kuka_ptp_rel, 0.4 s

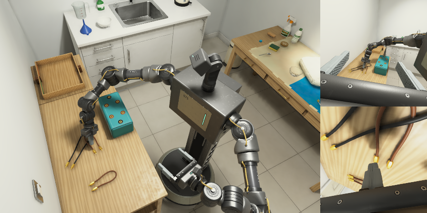R joints 63 57 -80 74 -52 7 -5, 582 -426 71, 28 37 -89, -89 -25 -39, 0. L joints 60 49 -22 120 -51 31 -99, 454 145 553, 2 -100 -7, -98 -1 -19, 110. Torso joints 833. Base. Camera 795 397 1428, -44 -43 -78, -73 68 4

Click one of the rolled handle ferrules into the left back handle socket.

R: PTP_REL {A1 3.78, A2 -4.95, A3 -0.06, A4 -7.14, A5 -9.61, A6 2.74, A7 8.58}
R: GRIP(30.0)
L: PTP_REL {A1 0.05, A2 -0.02, A3 0.04, A4 0.18, A5 0.02, A6 -0.12, A7 0.17}
